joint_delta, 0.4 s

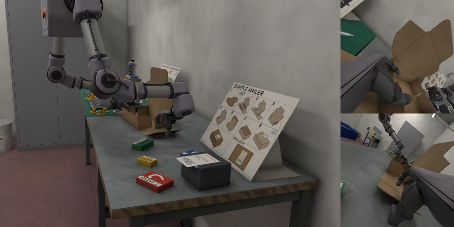R joints 1 24 88 80 -90 -92, 367 -254 32, 0 32 -95, 1 95 32, 33, tips 16 13 111, 24 79 112, 5 44 74, -11 41 66, -27 38 59. L joints -15 12 90 104 -51 -12, 366 106 69, 2 -100 -10, -100 -3 9, 42, tips 23 -4 125, 23 -78 127, 5 -44 72, -11 -41 64, -27 -38 58. Torso joints 581. Base. Camera -214 -1432 420, 45 86 -23, 89 -46 3

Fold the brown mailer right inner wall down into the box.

R500501501501500501501t500499501i500500500m500500500r500500500l500500500 L504501489498499498505t492500500i501489499m500500500r500500500l500500500
